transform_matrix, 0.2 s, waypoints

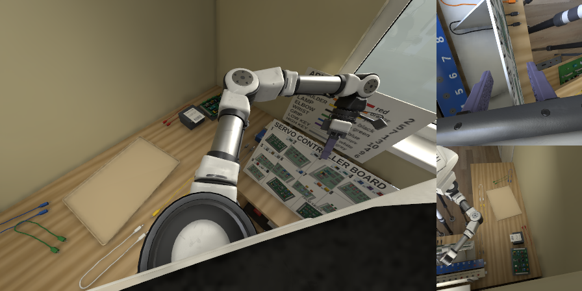R 406 -456 251, -46 29 -84, -44 75 50, 50. Base. Head -15 55. Camera 240 -19 688, 56 -15 -82, -26 -97 0
matrix: -0.772 -0.439 -0.459 0.406 -0.597 0.749 0.288 -0.456 0.217 0.496 -0.841 0.251; gripper: 0.050
base: 0.000 0.000 0.000
head: -0.262 0.959

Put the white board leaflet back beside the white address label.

matrix: -0.774 -0.444 -0.452 0.406 -0.597 0.750 0.285 -0.456 0.213 0.490 -0.845 0.251; gripper: 0.010
base: 0.000 0.000 0.001
head: -0.257 0.947
